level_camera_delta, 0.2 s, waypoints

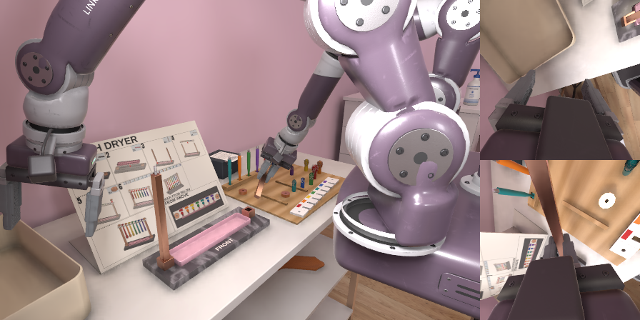R 72 377 878, -41 86 29, 89 45 -6, 15. L -276 237 390, -25 97 3, 95 24 18, 94. Base. Camera 486, 0 35 94, 100 1 0

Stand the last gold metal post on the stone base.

R497496497512495509485 L500500500 B500500500
